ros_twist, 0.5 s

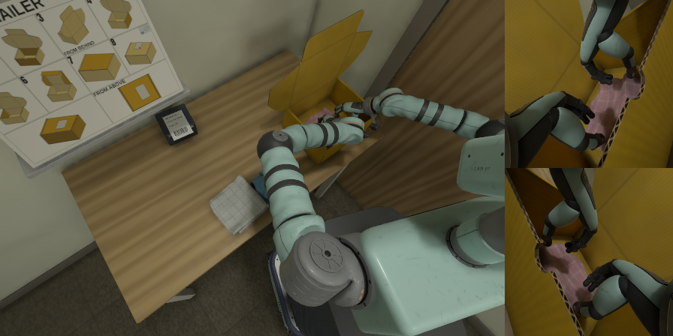R 546 -161 62, 7 3 -100, 73 68 7, 29, tips 13 19 105, 17 60 105, 3 60 105. L 512 -69 62, 7 3 -100, -100 1 -7, 28, tips 13 -19 105, 18 -60 106, 3 -59 105. Base. Camera 64 361 897, 40 -14 -91, -26 -96 3

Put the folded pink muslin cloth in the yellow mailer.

right_twist: {linear: {x: 0.016, y: 0.006, z: 0.129}, angular: {x: -0.04, y: 0.08, z: 0.00}}
right_gripper: {position: 0.029}
right_thumb: {thumb_x: 0.000, thumb_y: 0.000, thumb_z: 0.000}
right_index: {index_x: 0.000, index_y: 0.000, index_z: 0.000}
right_middle: {middle_x: 0.000, middle_y: 0.000, middle_z: 0.000}
left_twist: {linear: {x: 0.017, y: 0.005, z: 0.130}, angular: {x: -0.03, y: 0.09, z: 0.00}}
left_gripper: {position: 0.028}
left_thumb: {thumb_x: 0.000, thumb_y: 0.000, thumb_z: 0.000}
left_index: {index_x: 0.000, index_y: 0.000, index_z: 0.000}
left_middle: {middle_x: 0.000, middle_y: 0.000, middle_z: 0.000}
cmd_vel: {linear: {x: 0.000, y: 0.000}, angular: {z: 0.000}}
